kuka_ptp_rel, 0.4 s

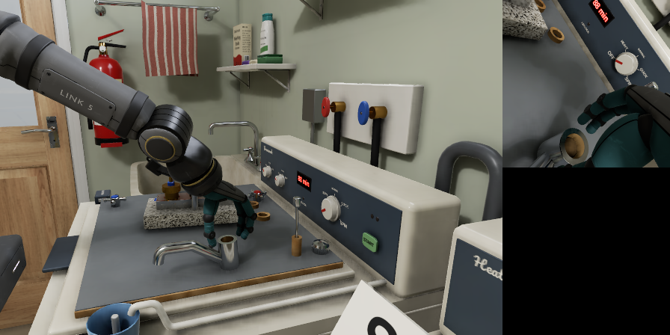R joints 44 28 32 99 15 27 -49, 553 -78 71, 0 0 -100, 95 32 0, 47, tips 13 10 105, 20 69 105, 6 69 105. Torso joints 578. Base. Camera 414 -615 335, 31 92 -25, 95 -32 0

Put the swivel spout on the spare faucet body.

PTP_REL {A1 0.08, A2 0.36, A3 0.15, A4 0.17, A5 -0.01, A6 -0.38, A7 -0.40}
GRIP(46.8)
